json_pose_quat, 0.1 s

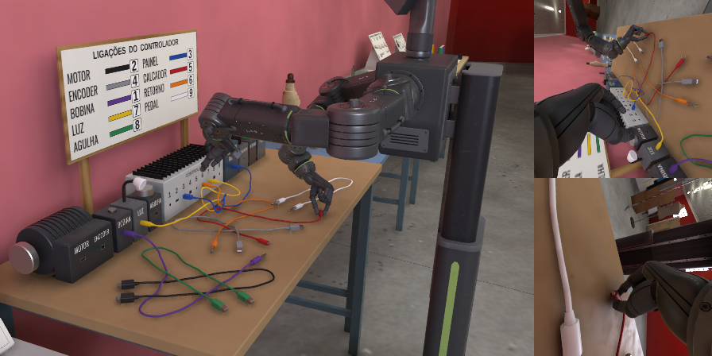R 284 -10 14, -15 48 -86, -97 -26 2, 2, tips 12 28 104, 16 47 106, 5 38 52, -9 36 47, -18 35 42. L 451 369 241, 58 -5 -82, 9 100 0, 17, tips 13 -18 104, 13 -60 105, 6 -36 62, -8 -34 56, -18 -33 50. Base. Camera -153 1487 652, 36 -87 -33, -92 -39 2
{"right": {"position": [0.284, -0.010, 0.014], "rotation": [0.153, -0.765, 0.588, 0.213], "gripper": 0.002, "thumb": [0.012, 0.028, 0.104], "index": [0.016, 0.047, 0.106], "middle": [0.005, 0.038, 0.052], "ring": [-0.009, 0.036, 0.047], "little": [-0.018, 0.035, 0.042]}, "left": {"position": [0.451, 0.369, 0.241], "rotation": [0.303, 0.043, 0.952, -0.015], "gripper": 0.017, "thumb": [0.013, -0.018, 0.104], "index": [0.013, -0.060, 0.105], "middle": [0.006, -0.036, 0.062], "ring": [-0.008, -0.034, 0.056], "little": [-0.018, -0.033, 0.050]}, "base": [0.000, 0.000, 0.000]}

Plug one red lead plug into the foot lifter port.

{"right": {"position": [0.284, -0.010, 0.013], "rotation": [0.153, -0.765, 0.589, 0.212], "gripper": 0.000, "thumb": [0.015, 0.046, 0.097], "index": [0.016, 0.029, 0.097], "middle": [0.005, 0.038, 0.053], "little": [-0.018, 0.034, 0.043]}, "left": {"thumb": [0.012, -0.018, 0.104], "index": [0.013, -0.061, 0.105], "ring": [-0.008, -0.034, 0.055]}}
